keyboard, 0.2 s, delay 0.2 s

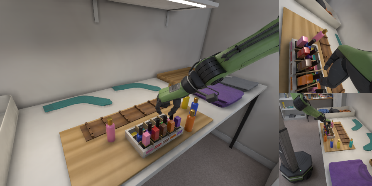R 114 300 429, 0 97 26, -99 -3 11, 12, tips 15 28 124, 15 66 125, 7 43 74, -10 41 66. Base. Camera 418, 2 45 89, 100 -3 0

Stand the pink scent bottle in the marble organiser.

> a34 r8 s7 k1 e7 j2 x1
